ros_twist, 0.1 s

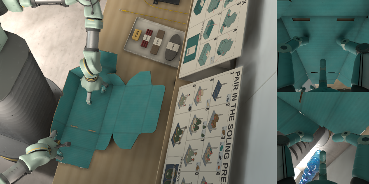R 399 -188 35, -9 34 -94, 5 -94 -35, 49, tips 0 -32 134, 28 16 133, -28 16 133. L 469 100 21, 1 -14 -99, 81 58 -7, 74, tips 0 45 147, 39 -22 146, -39 -23 146. Base. Camera 804 -390 1593, -8 34 -94, 94 33 4

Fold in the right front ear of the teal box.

right_twist: {linear: {x: -0.009, y: 0.135, z: 0.000}, angular: {x: 0.00, y: 0.00, z: 0.00}}
right_gripper: {position: 0.049}
right_thumb: {thumb_x: 0.000, thumb_y: 0.000, thumb_z: 0.000}
right_index: {index_x: 0.000, index_y: 0.000, index_z: 0.000}
right_middle: {middle_x: 0.000, middle_y: 0.000, middle_z: 0.000}
left_twist: {linear: {x: 0.000, y: 0.000, z: 0.000}, angular: {x: 0.00, y: 0.00, z: 0.00}}
left_gripper: {position: 0.075}
left_thumb: {thumb_x: 0.000, thumb_y: 0.000, thumb_z: 0.000}
left_index: {index_x: 0.000, index_y: 0.000, index_z: 0.000}
left_middle: {middle_x: 0.000, middle_y: 0.000, middle_z: 0.000}
cmd_vel: {linear: {x: 0.000, y: 0.000}, angular: {z: 0.00}}
